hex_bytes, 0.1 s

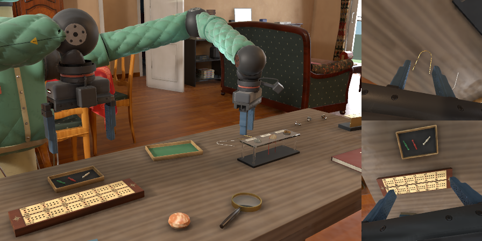R -197 243 664, 0 100 0, 78 0 62, 110. L 202 340 1026, 0 100 0, -51 0 -86, 45. Camera 370, 0 29 96, 100 0 0

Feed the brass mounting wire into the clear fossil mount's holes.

8007FE8008008008000007FC80E837800800800978
